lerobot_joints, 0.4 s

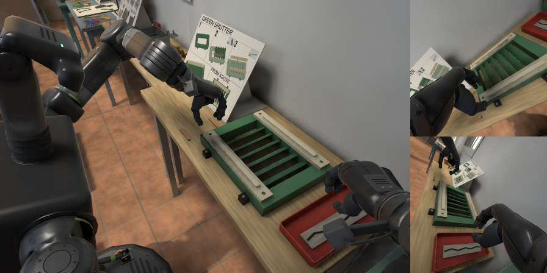R joints 93 66 -45 84 119 -79 -39, 556 -328 180, 18 30 -94, 47 81 35, 15, tips 15 31 124, 23 62 125, 6 62 125, -10 40 66, -21 39 59. L joints 129 26 -83 113 79 -96 86, 488 34 160, 1 1 -100, -100 -1 -1, 40, tips 15 -19 124, 24 -74 125, 6 -74 125, -10 -41 65, -22 -40 58. Torso joints 124. Base. Camera 222 -463 592, 34 67 -66, 87 -49 -5
{"right_j1.pos": 92.6, "right_j2.pos": 65.9, "right_j3.pos": -44.8, "right_j4.pos": 84.1, "right_j5.pos": 118.6, "right_j6.pos": -78.9, "right_j7.pos": -38.9, "right_grip.pos": 16, "right_thumb_x.pos": 14.6, "right_thumb_y.pos": 31.5, "right_thumb_z.pos": 124.1, "right_index_x.pos": 23.3, "right_index_y.pos": 61.8, "right_index_z.pos": 124.9, "right_middle_x.pos": 6.2, "right_middle_y.pos": 61.9, "right_middle_z.pos": 125.0, "right_ring_x.pos": -9.8, "right_ring_y.pos": 40.4, "right_ring_z.pos": 65.7, "right_little_x.pos": -21.2, "right_little_y.pos": 38.8, "right_little_z.pos": 59.1, "left_j1.pos": 128.8, "left_j2.pos": 25.8, "left_j3.pos": -83.1, "left_j4.pos": 112.7, "left_j5.pos": 78.9, "left_j6.pos": -96.1, "left_j7.pos": 85.9, "left_grip.pos": 41, "left_thumb_x.pos": 15.0, "left_thumb_y.pos": -19.2, "left_thumb_z.pos": 124.2, "left_index_x.pos": 23.7, "left_index_y.pos": -74.3, "left_index_z.pos": 125.2, "left_middle_x.pos": 5.8, "left_middle_y.pos": -73.8, "left_middle_z.pos": 125.0, "left_ring_x.pos": -9.8, "left_ring_y.pos": -41.0, "left_ring_z.pos": 64.6, "left_little_x.pos": -21.8, "left_little_y.pos": -39.7, "left_little_z.pos": 58.0, "t1.pos": 124.2, "forward.pos": 0.0, "left.pos": 0.0, "turn_left.pos": 0.0}

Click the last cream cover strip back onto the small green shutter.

{"right_j1.pos": 93.0, "right_j2.pos": 65.9, "right_j3.pos": -44.7, "right_j4.pos": 84.0, "right_j5.pos": 118.6, "right_j6.pos": -79.3, "right_j7.pos": -38.7, "right_grip.pos": 16, "right_thumb_x.pos": 14.6, "right_thumb_y.pos": 31.3, "right_thumb_z.pos": 124.0, "right_index_x.pos": 23.3, "right_index_y.pos": 62.0, "right_index_z.pos": 124.8, "right_middle_x.pos": 6.2, "right_middle_y.pos": 62.0, "right_middle_z.pos": 125.0, "right_ring_x.pos": -9.9, "right_ring_y.pos": 40.1, "right_ring_z.pos": 65.3, "right_little_x.pos": -20.9, "right_little_y.pos": 38.8, "right_little_z.pos": 59.2, "left_j1.pos": 130.7, "left_j2.pos": 29.7, "left_j3.pos": -82.3, "left_j4.pos": 115.0, "left_j5.pos": 81.6, "left_j6.pos": -96.9, "left_j7.pos": 84.3, "left_grip.pos": 42, "left_thumb_x.pos": 14.8, "left_thumb_y.pos": -19.5, "left_thumb_z.pos": 124.2, "left_index_x.pos": 23.7, "left_index_y.pos": -74.4, "left_index_z.pos": 125.2, "left_middle_x.pos": 5.7, "left_middle_y.pos": -73.8, "left_middle_z.pos": 125.0, "left_ring_x.pos": -9.8, "left_ring_y.pos": -39.9, "left_ring_z.pos": 66.1, "left_little_x.pos": -20.9, "left_little_y.pos": -39.8, "left_little_z.pos": 58.9, "t1.pos": 122.2, "forward.pos": 0.0, "left.pos": 0.0, "turn_left.pos": 0.0}
